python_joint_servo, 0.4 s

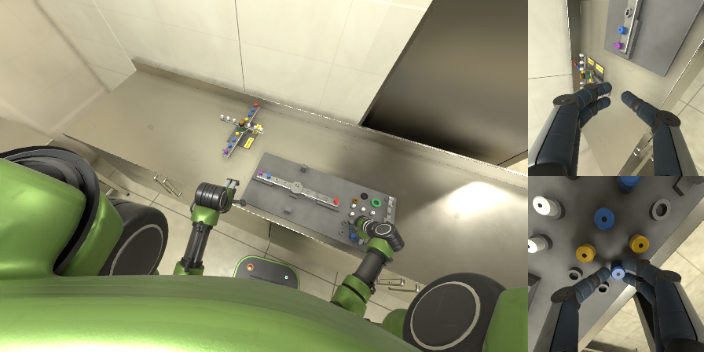R joints 30 -15 102 33 -70 113, 369 -333 39, -6 -3 -100, -86 -50 7, 16, tips 0 -17 145, 12 17 147, -12 16 146. L joints 0 -30 136 0 -96 0, 394 220 212, 77 0 -64, -64 0 -77, 13, tips 0 16 145, 12 -14 146, -12 -14 146. Torso joints 824. Base. Camera 94 16 941, 46 12 -88, 24 -97 0
right.servo_j([0.526, -0.263, 1.776, 0.573, -1.224, 1.972])
right.gripper.move(0.016)
right.move_thumb(0.000, -0.017, 0.145)
right.move_index(0.012, 0.017, 0.147)
right.move_middle(-0.012, 0.016, 0.146)
left.servo_j([-0.004, -0.515, 2.368, 0.000, -1.679, 0.004])
left.gripper.move(0.013)
left.move_thumb(0.000, 0.016, 0.145)
left.move_index(0.012, -0.014, 0.146)
left.move_middle(-0.012, -0.014, 0.146)
torso.move(0.824)
base.move(0.000, 0.000, 0.000)

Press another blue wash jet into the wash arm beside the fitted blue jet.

right.servo_j([0.528, -0.270, 1.814, 0.571, -1.249, 1.988])
right.gripper.move(0.000)
right.move_thumb(0.000, -0.009, 0.143)
right.move_index(0.012, 0.010, 0.144)
right.move_middle(-0.012, 0.009, 0.144)
left.move_index(0.012, -0.015, 0.147)
left.move_middle(-0.012, -0.015, 0.147)
